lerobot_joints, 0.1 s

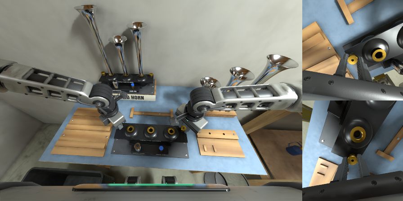R joints 76 48 -103 127 -112 78 -44, 308 -153 69, 0 0 -100, 79 61 0, 25. L joints 94 42 -123 124 -105 64 41, 324 156 70, 0 0 -100, -69 -73 0, 24. Torso joints 459. Base. Head 0 52. Camera 115 0 517, 62 0 -78, 0 -100 0
{"right_j1.pos": 75.8, "right_j2.pos": 47.6, "right_j3.pos": -103.1, "right_j4.pos": 127.3, "right_j5.pos": -112.3, "right_j6.pos": 77.6, "right_j7.pos": -44.2, "right_grip.pos": 22, "left_j1.pos": 94.1, "left_j2.pos": 42.3, "left_j3.pos": -122.6, "left_j4.pos": 124.3, "left_j5.pos": -105.2, "left_j6.pos": 63.8, "left_j7.pos": 41.2, "left_grip.pos": 22, "t1.pos": 458.6, "forward.pos": 0.0, "left.pos": 0.0, "turn_left.pos": 0.0, "pan.pos": 0.0, "tilt.pos": 51.6}

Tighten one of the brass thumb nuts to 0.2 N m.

{"right_j1.pos": 72.2, "right_j2.pos": 48.0, "right_j3.pos": -99.4, "right_j4.pos": 127.1, "right_j5.pos": -113.5, "right_j6.pos": 79.6, "right_j7.pos": -15.5, "right_grip.pos": 11, "left_j1.pos": 96.4, "left_j2.pos": 41.0, "left_j3.pos": -125.5, "left_j4.pos": 124.2, "left_j5.pos": -104.5, "left_j6.pos": 61.6, "left_j7.pos": 12.1, "left_grip.pos": 11, "t1.pos": 459.3, "forward.pos": 0.0, "left.pos": 0.0, "turn_left.pos": 0.0, "pan.pos": 0.0, "tilt.pos": 51.5}
